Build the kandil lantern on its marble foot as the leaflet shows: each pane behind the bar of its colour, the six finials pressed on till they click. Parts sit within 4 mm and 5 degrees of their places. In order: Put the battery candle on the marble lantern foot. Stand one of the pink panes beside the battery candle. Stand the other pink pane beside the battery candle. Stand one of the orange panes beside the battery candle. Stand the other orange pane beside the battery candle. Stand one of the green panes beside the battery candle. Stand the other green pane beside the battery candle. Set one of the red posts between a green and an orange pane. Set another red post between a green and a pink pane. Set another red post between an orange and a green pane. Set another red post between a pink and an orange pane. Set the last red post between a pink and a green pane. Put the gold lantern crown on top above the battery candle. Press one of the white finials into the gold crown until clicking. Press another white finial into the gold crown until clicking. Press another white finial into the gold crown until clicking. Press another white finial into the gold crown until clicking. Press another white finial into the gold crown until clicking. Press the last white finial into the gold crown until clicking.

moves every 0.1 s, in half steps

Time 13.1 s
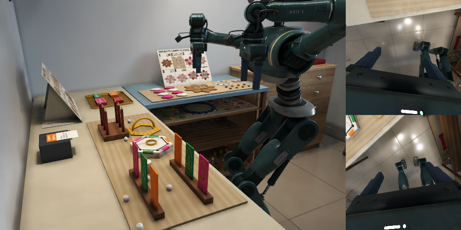C520 R528560568500600499495501600110e538527640 L561553467499600499494500600110e636501460

hold
B503501503
B511505509
B523510518
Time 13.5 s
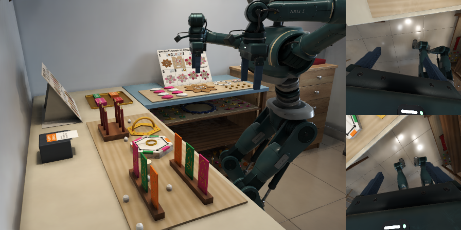C520 R527560566500600499493501600110e535527638 L561553466499600499493501600110e636501460

B534516528
B543521536
B551525542
B557527546
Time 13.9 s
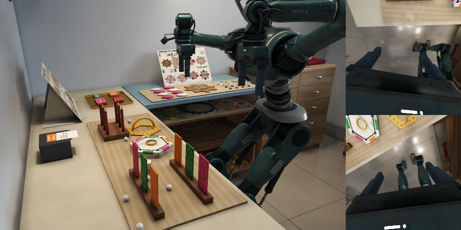C520 R510560543500600499482501598110e514527619 L556553447499600499482501598110e632501452

B559528548
B560529549
B559529549
B555527546
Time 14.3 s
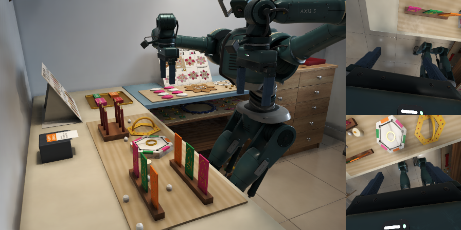C520 R493560512500600499468501595110e487527589 L552553424499600499468500595110e627501439

B549524541
B540519533
B530514526
B520509517
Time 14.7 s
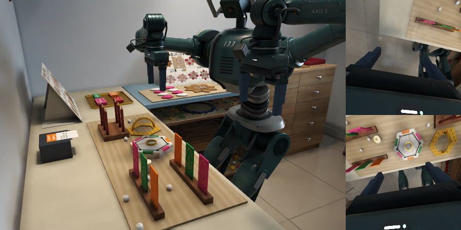C520 R485560491501600500460501591110e470527564 L552553409500600499459500591110e624501430

B509505508
hold
hold
hold
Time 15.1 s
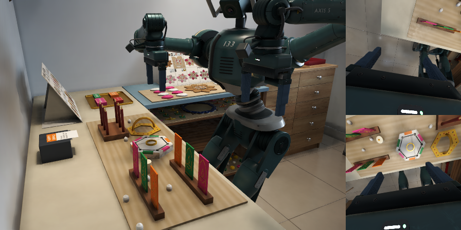C520 R485560490500600499459501591110e468527560 L552553408500600499459501591110e625501428

hold
hold
hold
E499500
E483504
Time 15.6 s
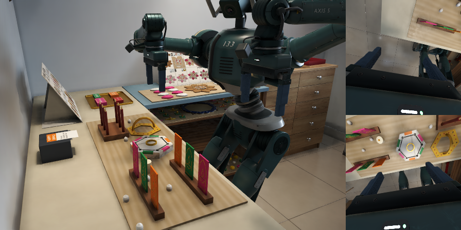C520 R485560490500600499459501591110e468527561 L552553407500600499459501591110e624501428

E456512
E427520
E412524
E420522
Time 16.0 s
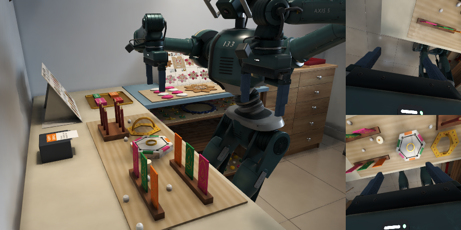C520 R485560490500600499459501591110e468527560 L552553407500600499459501591110e624501428

E446514
hold
hold
hold
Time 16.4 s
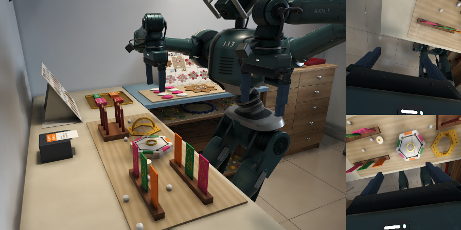C520 R485560490500600499459501591110e468527560 L552553407500600499459500591110e624501428

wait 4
L500502500
L501510498504498502500e505516493
L503518499507498503500e509534484
L501528498510498507500e512552479
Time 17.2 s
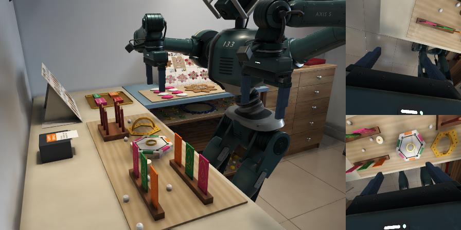C520 R485560490500600499459501591110e468527560 L552555407498600502458498591110e625504427

L495536502512498507500e508564473
L486544507515500506500e499576467
L475550513515504505500e488586462
L463552519515506505500e471586461
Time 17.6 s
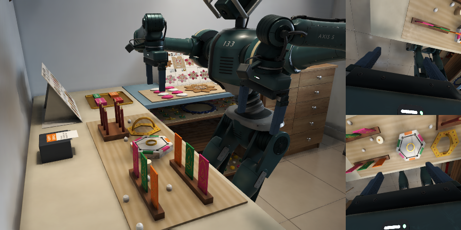C520 R485560490500600499459501591110e468527561 L550564408493599512459486590110e625520420

L449548526514510504500e459588460
L439542534510516502500e443580462
L429532541505520502500e428572464
Re502500501 L427524546502522501500e420558469
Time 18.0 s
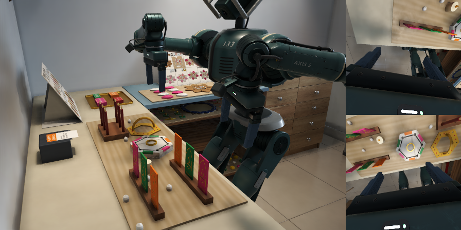C520 R485560490500600499459501591110e468527560 L537573415493598520469479593110e614537412

L427514546497522501500e415540475
L427502546494524499500e409526479
L432498544492522499500e412516485
L447494536489518500500e432504492
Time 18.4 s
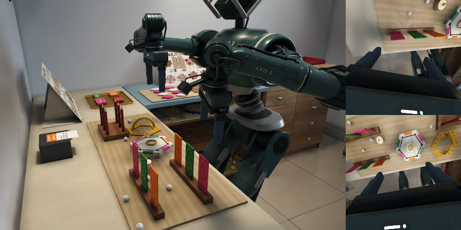C520 R485560490500600499459501591110e468526560 L522574424497598518484482597110e596543408

L458492530489514500500e441496496
L469492521491512500500e452494499
L482494512e471496500
L493498506497502501500e494498499
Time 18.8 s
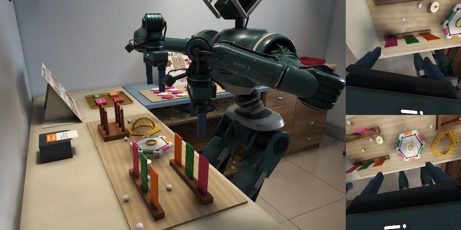C520 R485560490500600499459501591110e468526560 L516573429498599512492488599110e586542407

hold
L500500500
hold
R499500502500500500460 L500500500500500500460
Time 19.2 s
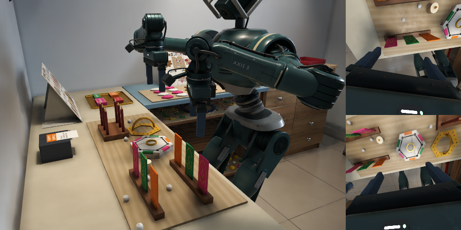C520 R485560490500600499459501591110e468527560 L515573429498599511492489599110e586542407

R490504513500500500460e495496517 L488508508500498500460
R476512531500500500460e488486543 L472516518497492501460
R456520555500500500460e482478571 L450528535495484502467
R440526576500500500460e479488587 L431540548493476506500
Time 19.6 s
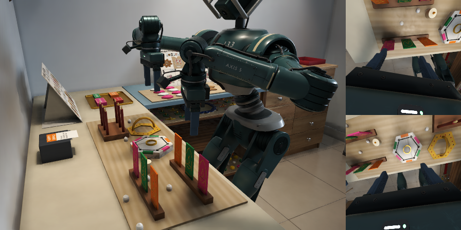C520 R480562496500600499459501591081e466524568 L510576433497600509486491599077e580544408

R433530588500500500460 L421548555490470507500
R432532590501500498460 L419548554490468509500
R431530587501500498462 L419546554490468509500
R431532587 L419548554490466509500
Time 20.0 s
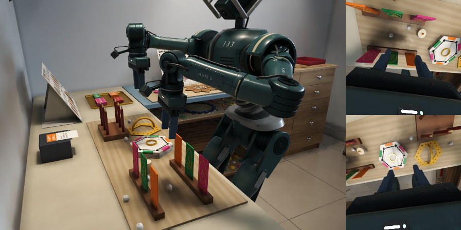C520 R465569514501600499459501591045e462528589 L493586444491600501465496594062e563549411

R430532589 L420554552490468509500
R432532590 L426562548490470509500
R432530590502502501500 L442574538492478508500
R433532588 L460584526496488505500
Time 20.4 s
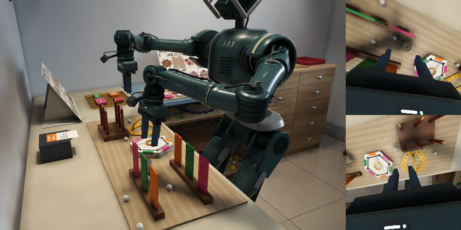C520 R452575530501600499459501591025e464533606 L479597453487599492448500585062e548555419

R433530586 L478574514499494502500e486528516
R433530586e520508559 L493556506
R444524572 L500530500
R460518552 L501512498
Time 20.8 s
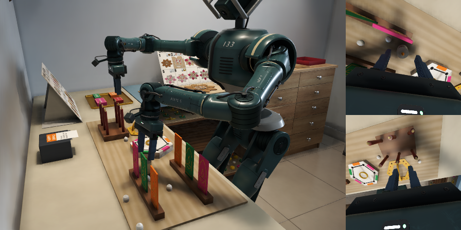C520 R437582550501600499460501592025e467535619 L475611456486599490444500583062e546560422

R476510529
R491504511
hold
hold
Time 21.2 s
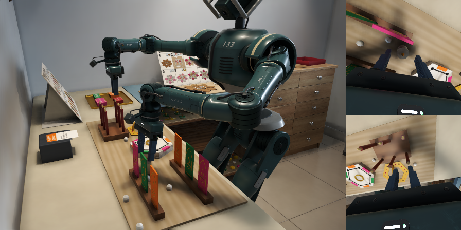C520 R434583554500600499460501592025e468536621 L475611456486599491444500583062e546560422

hold
L501520498500500500488
L499540497
L499546497
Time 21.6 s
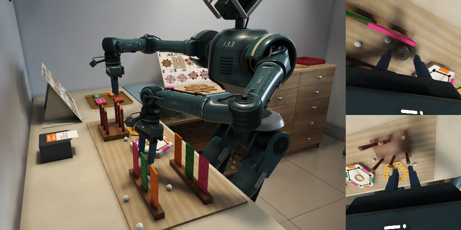C520 R434583554500600500460500592025e468536621 L475615456486599491444500583052e547562422

L498534499
L500518500
hold
hold
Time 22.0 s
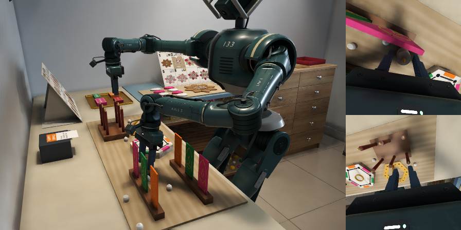C520 R434583553500600500460500592025e468536620 L475620456486599491444500583050e547564423

L500500500500500500479
hold
hold
hold
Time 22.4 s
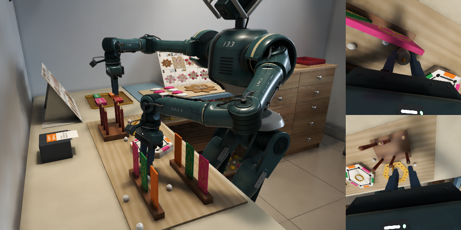C520 R434583553500600500460500592025e468536620 L475620456486599491444500583035e547564423

hold
hold
L500478500500500500494
L500456504500502500500
L500432529500506500500
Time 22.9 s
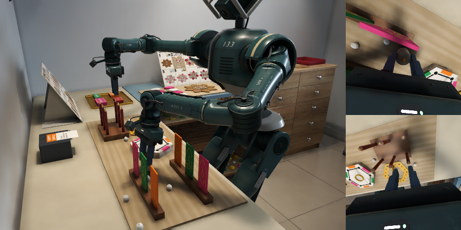C520 R434583553500600500460500592025e468536620 L475615456486599491445500583035e547562422

L502424555500510500500
L502432580500518500500e461476520
L503450597501524498500e452478529
L505462607501528498500
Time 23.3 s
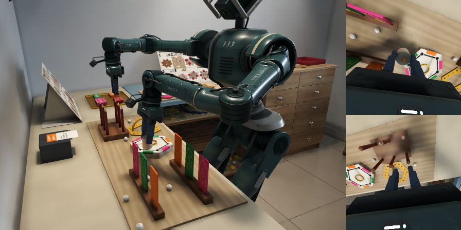C520 R434583553500600500460500592025e468536620 L475602471485599493455500589035e539557426

L504470609500528500500
L504486605500528500500
L504508596501524498500
L502538569503516499500
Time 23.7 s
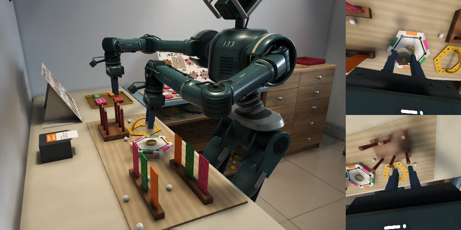C520 R434583553500600500460500592025e468536620 L476599493484599495473500596035e529557436

L501558538
L501554513
L500538504
L500520500
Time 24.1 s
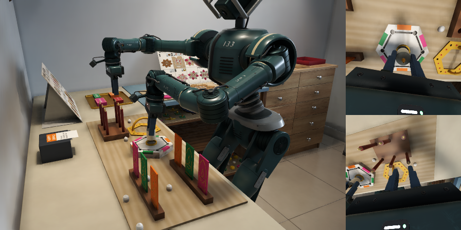C520 R434583553500600500460500592025e468536620 L476609498484599497476499597035e528563439

hold
hold
L500500500
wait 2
L500504500
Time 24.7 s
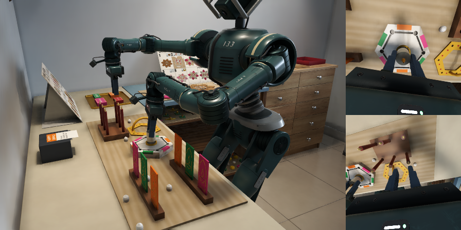C520 R434583553500600500460500592025e468536620 L476610498484599497476499597035e528563439

L499506502
L499510502
L500510500
L500512500
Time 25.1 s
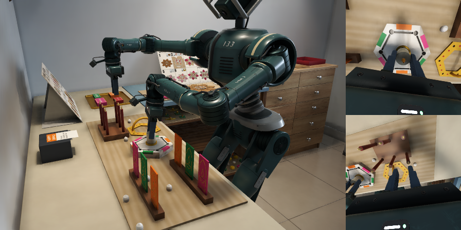C520 R434583553500600500460500592025e468536620 L476612498484599497476499597035e529564440

L500512500
L500508500
hold
hold
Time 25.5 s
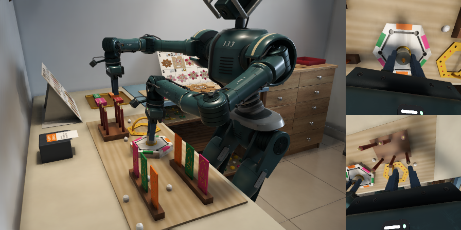C520 R434583553500600500460500592025e468536620 L476614498484599497476499597035e529565440

L500500500500500500510
hold
hold
hold
L500490500
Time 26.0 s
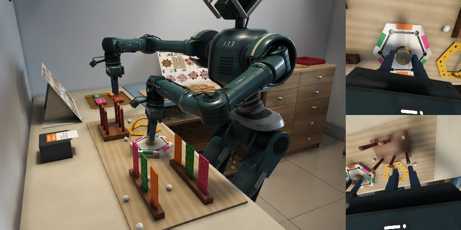C520 R434583553500600500460500592025e468536620 L476614498484599497476499597045e529565440

L500470500e493478497
L503444493
L510420478
L518418464498508499500
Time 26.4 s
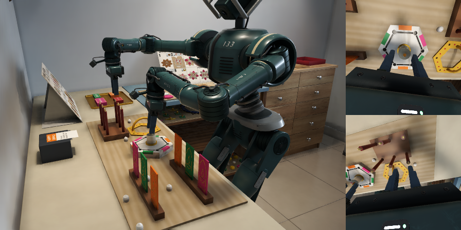C520 R434583554500600500460500592025e468536620 L477603496484599497476499597045e528559437

L525432454497522497500
L531448444498532495481
L535458437498536495500
L536468433498536495500
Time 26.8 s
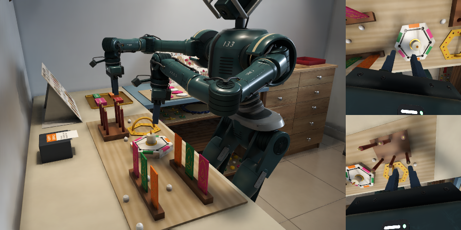C520 R434583553500600500460501592025e468536620 L483591485486599498496501600035e535553428

L538474429498536495500
L540480428498538495500
L540484430497538497500
L535488435497536497500
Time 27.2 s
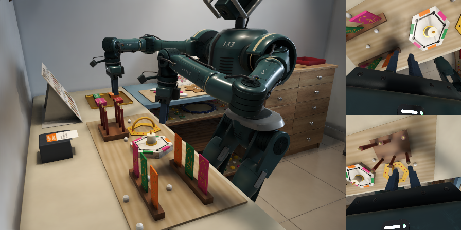C520 R434583553500600500460501592025e468536620 L491586470488599500523503597026e548550418

L535488437498536495500
L535488437498538495500
L535488437498538495500
L535488435498538495500e561482476
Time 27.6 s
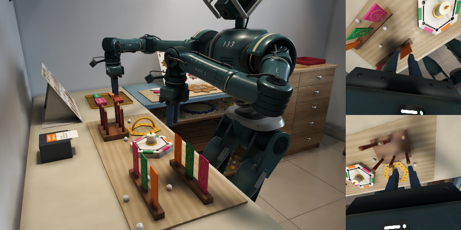C520 R434583553500600500460501592025e468536620 L499583457492600501549503587026e561548412

L535488437498536495500
L535486435497536497500
L536486433497538497500
L538486429497538497500
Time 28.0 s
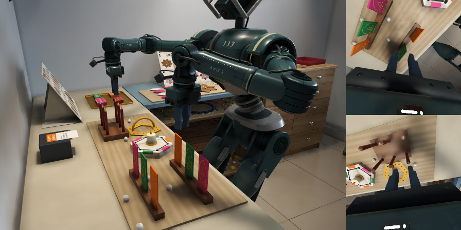C520 R434583553500600499460501592025e468536621 L507580443495600501570503571026e573545408

L541486426496538494500
L542490425496538494500
L539500427497536497500
L535520435497530497500
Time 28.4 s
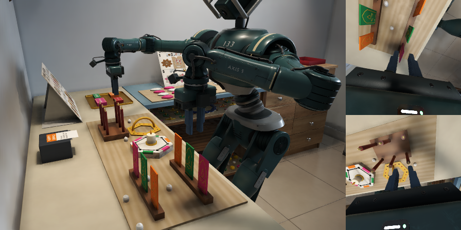C520 R434583553500600500460501592025e468536621 L515579428499600500587501550026e586543407

L527544449499520497500
L516556468499512497500
L508552486
L503536497
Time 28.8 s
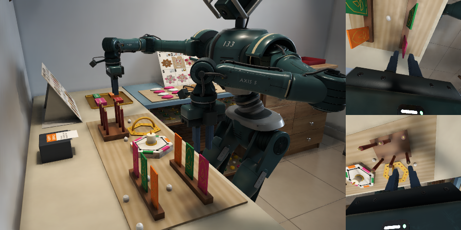C520 R434583553500600500460500592025e468536621 L519589420500600500592500540026e592544408

L500516500
hold
hold
hold
L499512502500500500493
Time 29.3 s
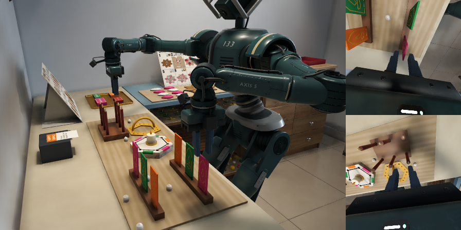C520 R434583553500600500460500592025e468536620 L519591420500600499592500540026e592545408

L501528503
L501540503
L502540501
L500532500
